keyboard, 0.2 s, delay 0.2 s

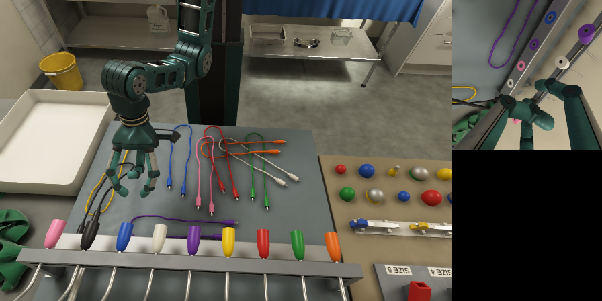R -190 518 286, -3 69 -72, 0 -72 -69, 35, tips 0 30 107, 21 12 152, -21 12 152. Base. Camera 1526, 2 79 61, 100 -3 0

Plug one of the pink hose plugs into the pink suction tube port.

> d37 f19 w16 i3 q1 x1
